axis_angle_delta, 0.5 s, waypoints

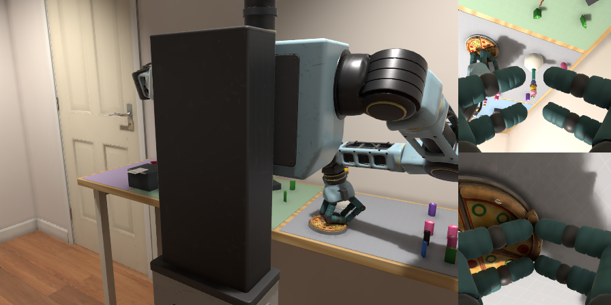R 419 -87 813, 17 -19 -97, 64 -73 26, 1, tips 19 -9 108, 19 8 109, -19 7 109, -19 -8 108. L 473 209 1092, 14 -35 -93, 93 37 0, 12, tips 19 14 108, 19 -15 109, -19 -14 109, -19 15 110. Base. Camera -556 -336 1245, 81 54 -22, 56 -83 -1

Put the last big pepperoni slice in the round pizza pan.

right position: -0.3 0.4 -0.5; rotation: 0.76 0.64 -0.01 7.0; gripper: 0.0; thumb: 0.0 0.2 -0.2; index: 0.0 -0.5 -0.4; middle: 0.0 -0.3 -0.2; ring: 0.0 0.4 -0.3
left position: 0.0 0.0 0.0; gripper: 1.2; thumb: 0.0 0.0 0.0; index: 0.0 0.1 0.0; middle: 0.0 0.1 0.0; ring: 0.0 0.0 -0.1
base: 0.0 0.0 0.0
